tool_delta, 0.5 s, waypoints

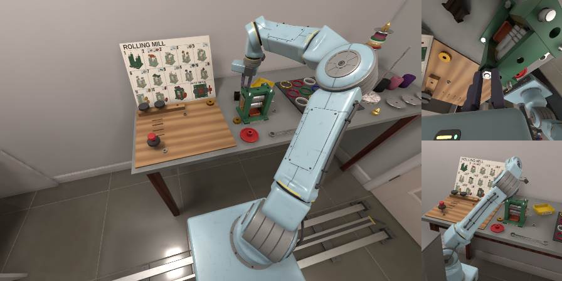R 161 394 635, -1 100 0, 91 1 -42, 16. Base. Camera 557, 0 78 63, 100 0 0

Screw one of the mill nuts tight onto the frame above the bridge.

R493496501500500616484 B500500500
